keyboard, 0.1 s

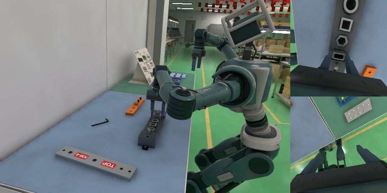R 344 231 1288, 0 100 0, 50 0 87, 110. L 81 399 902, 0 100 0, -96 0 26, 39. Base. Camera 458, 2 33 94, 100 -5 0

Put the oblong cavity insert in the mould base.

L> f2 x10
